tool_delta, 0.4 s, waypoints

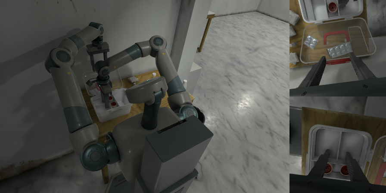R -179 806 806, 0 100 0, -50 0 87, 48. L -240 679 1006, 0 100 0, -87 0 -49, 70. Base. Camera 903, 6 67 74, 100 -9 0

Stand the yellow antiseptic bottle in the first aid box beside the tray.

R461510445500500500500 L500500500500500500499 B499499499
